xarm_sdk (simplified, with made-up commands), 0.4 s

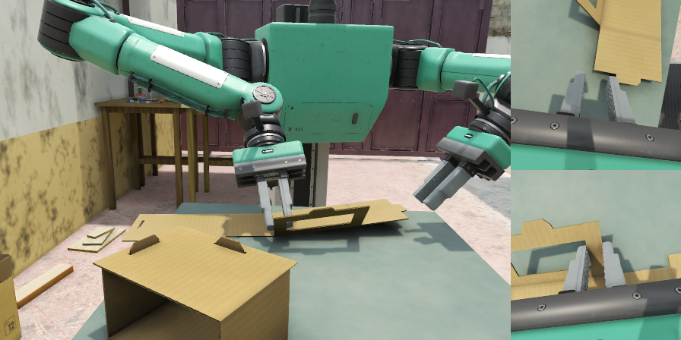R 584 -241 37, 70 1 -72, -13 -98 -14, 17. L 596 -6 63, -8 -65 -75, -99 13 0, 26. Camera 1132 -382 254, -95 18 -24, 19 98 1
right.set_servo_cartesian([584.2, -240.6, 36.7, -168.8, -43.2, -15.3])
right.set_gripper_position(132)
left.set_servo_cartesian([595.6, -5.8, 63.4, -179.9, -41.0, -97.5])
left.set_gripper_position(201)

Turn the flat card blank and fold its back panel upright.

right.set_servo_cartesian([584.3, -240.5, 36.6, -168.7, -43.3, -15.4])
right.set_gripper_position(115)
left.set_servo_cartesian([595.3, -4.6, 38.0, -179.9, -41.0, -97.5])
